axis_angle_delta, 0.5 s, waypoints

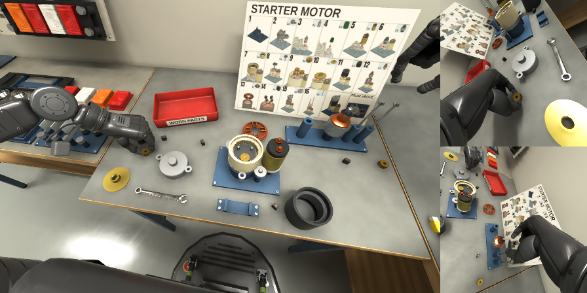R 460 -272 1064, 0 0 -100, 56 83 0, 14, tips 15 26 125, 15 68 126, 7 43 74, -10 40 66, -21 39 60. L 365 288 837, 1 -2 -100, -36 93 -3, 9, tips 15 -28 124, 16 -60 125, 7 -44 68, -10 -40 60, -21 -40 54. Base. Camera 137 14 1268, 53 12 -84, 17 -98 -2

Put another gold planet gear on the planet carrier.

right position: 0.0 0.0 0.0; gripper: 1.4; thumb: 0.0 0.0 0.0; index: 0.0 0.0 0.0; middle: 0.0 0.0 -0.1; ring: 0.0 0.0 -0.1; little: 0.0 0.0 0.0
left position: 0.1 -3.8 7.3; rotation: 0.00 -0.03 -1.00 14.3; gripper: 0.0; thumb: 0.0 -0.5 -0.1; index: 0.1 0.4 -0.1; middle: -0.1 0.0 -0.1; ring: 0.0 -0.2 -0.1; little: 0.0 0.0 0.0
base: 0.0 0.0 0.0
